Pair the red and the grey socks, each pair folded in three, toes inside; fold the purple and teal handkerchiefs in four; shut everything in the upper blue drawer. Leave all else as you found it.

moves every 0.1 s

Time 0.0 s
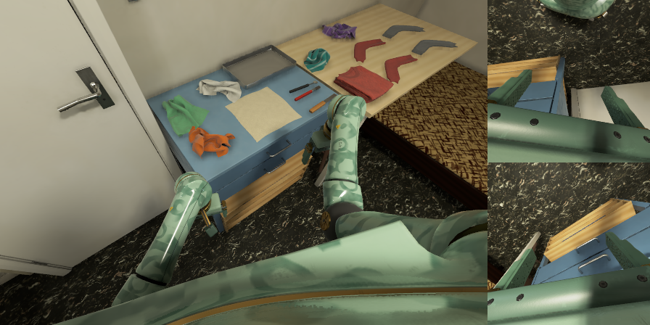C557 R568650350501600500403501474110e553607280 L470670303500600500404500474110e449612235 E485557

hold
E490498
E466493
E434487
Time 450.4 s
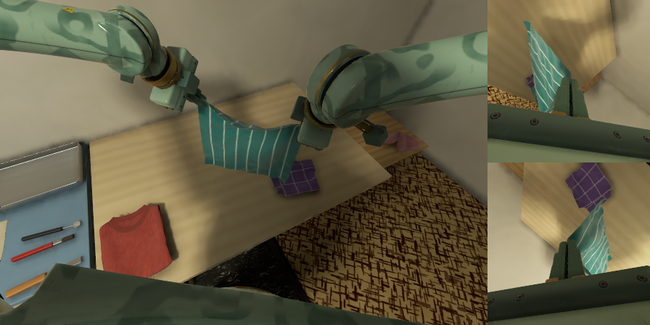C553 R534583332507584554468553422002e600517288 L475583356533584544532447578002e396515301 E508554

R477504480494507502500 L482504495494507502500
R478504480494507502500 L484504495494507503500
R479504481494507502500 L485504496495507503500
R478504481495508502500 L485504495495507503500
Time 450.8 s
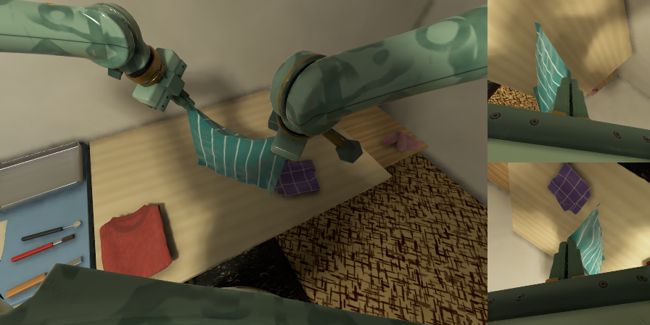C553 R525585323510588546458545422002e588512292 L468585354534588533542455578002e391517298 E508554

R477504481495508503500 L483504495494507503500
R477504481494507503500 L484504495494507503500
R478504480494507503500 L485504495495507503500
R477504481495507503500 L485504495495507504500
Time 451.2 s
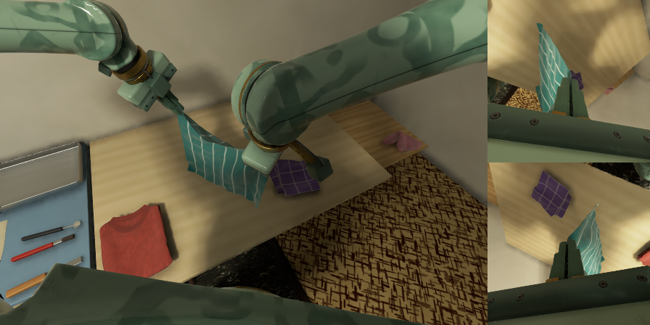C553 R515587315511592537447537424002e577510295 L461587352532592522553463576002e389519296 E508554

R476504481495507504500 L484504495495507504500
R476504481494507504500 L485504495495507504500
R477504481494507504500 L486504495495507504500
R477504481495507504500 L486504495495507504500
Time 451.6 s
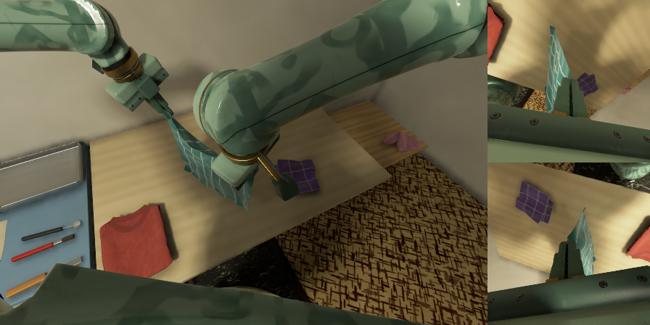C553 R504589307510595528437528427002e567509296 L454589350529595512563472573002e388520295 E508554

R476504481495507504500 L486504495495507504500
R476504482495507504500 L486504494496507505500e501497500
R477504483496507504500 L487504495496507504500
R486502489 L492502496497504503500
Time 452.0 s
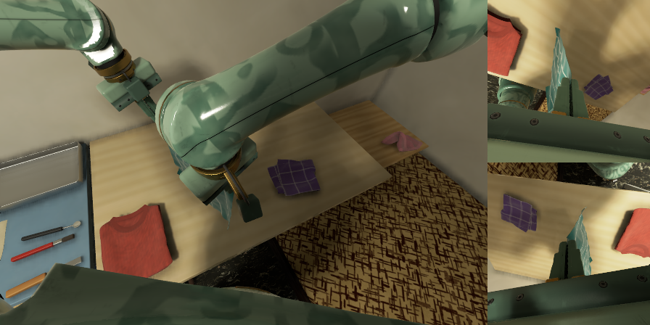C553 R494591300507597521429520433002e557510296 L449591348524597503571480567002e387520295 E508554

R496500496499501501500
hold
R501500500
hold
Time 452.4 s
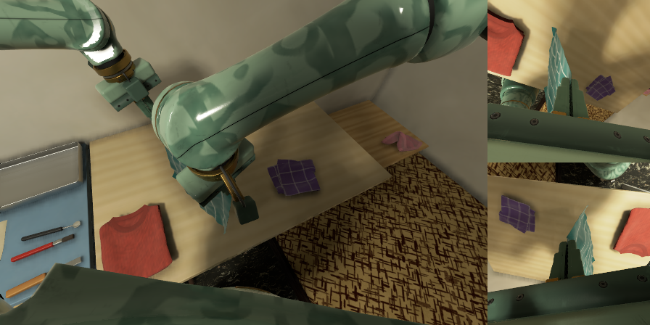C553 R494591299507598521428519433002e556510296 L448591348523597503571481567002e387520295 E508554

hold
hold
hold
hold
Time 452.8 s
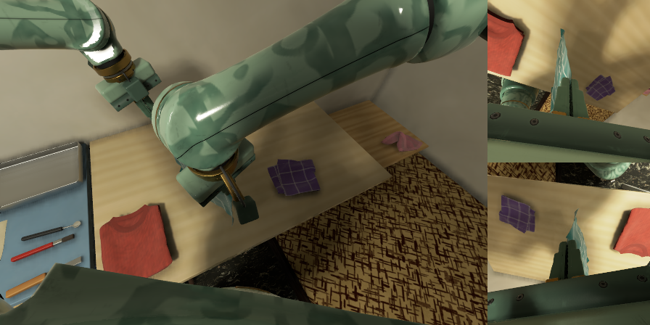C553 R494591299507598521429519433002e556510296 L448591348523597503571481567002e387520295 E508554

hold
hold
hold
hold
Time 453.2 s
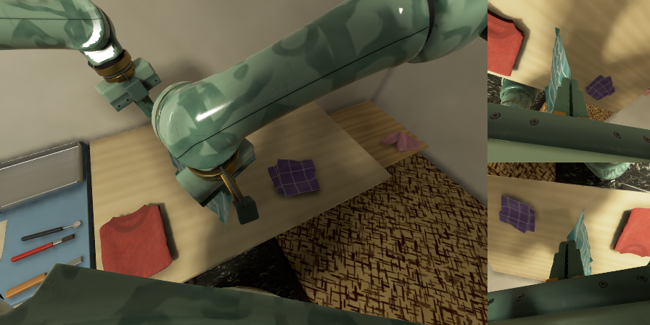C553 R494591299507598521429519433002e556510296 L448591348523597503571481567002e388520295 E508554

hold
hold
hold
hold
